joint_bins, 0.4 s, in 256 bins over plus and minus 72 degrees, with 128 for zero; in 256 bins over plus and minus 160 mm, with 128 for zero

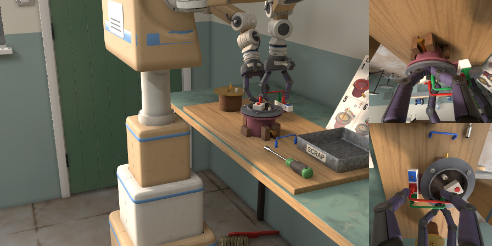R joints 94 7 -114 84 -68 8 -14, 393 -123 146, -4 0 -100, -100 -2 4, 63, tips 0 -52 146, 0 28 145. L joints 78 3 -107 73 -41 13 -33, 363 -64 122, -14 -55 -82, 97 -26 1, 0, tips 0 6 144, 0 -4 145. Torso joints 625. Base. Camera -451 -1400 591, 35 87 -34, 93 -37 -1

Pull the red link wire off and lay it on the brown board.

128 127 128 125 127 131 126 86 128 128 128 128 128 128 128 128 128 128 128 128 128 0 128 128 128 128 128 128 128 128 128 128
